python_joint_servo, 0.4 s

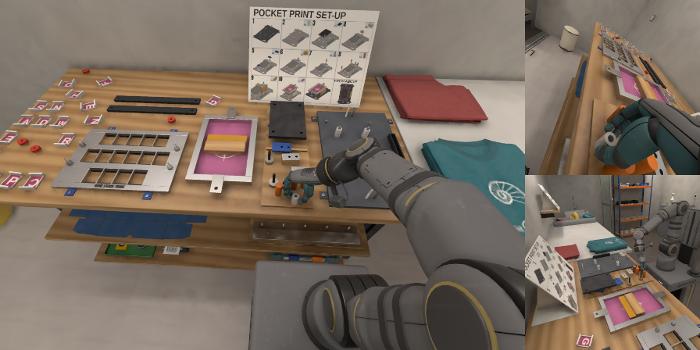R joints -4 -16 -9 140 44 55 -86, 311 91 33, -15 9 -99, 51 86 0, 20, tips 13 23 104, 18 56 105, 3 55 105. Torso joints 419. Base. Head 3 54. Camera 12 162 543, 58 3 -81, 5 -100 0
arm.servo_j([-0.070, -0.280, -0.151, 2.444, 0.762, 0.962, -1.506])
arm.gripper.move(0.020)
arm.move_thumb(0.013, 0.023, 0.104)
arm.move_index(0.018, 0.056, 0.105)
arm.move_middle(0.003, 0.055, 0.105)
torso.move(0.419)
base.move(0.000, 0.000, 0.000)
head.move(0.051, 0.947)

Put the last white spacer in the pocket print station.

arm.gripper.move(0.010)
arm.move_thumb(0.012, 0.028, 0.104)
arm.move_index(0.018, 0.050, 0.105)
arm.move_middle(0.003, 0.048, 0.105)
